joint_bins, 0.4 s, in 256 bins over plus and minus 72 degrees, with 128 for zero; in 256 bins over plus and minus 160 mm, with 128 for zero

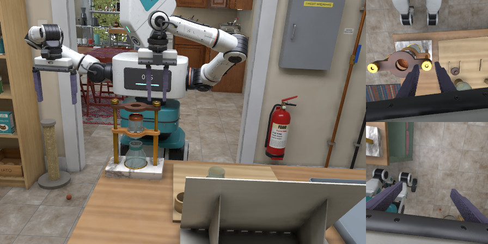R joints 10 115 19 126 -52 98 -140, 279 -341 232, 0 0 -100, 0 -100 0, 128. L joints 126 23 -88 91 124 -105 -99, 386 75 302, -1 0 -100, -15 99 0, 42. Torso joints 278. Base. Camera 1418 216 608, -93 -4 -36, -6 100 5

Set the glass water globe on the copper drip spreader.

128 128 128 128 128 128 128 255 129 132 122 119 113 127 123 83 128 128 128 128
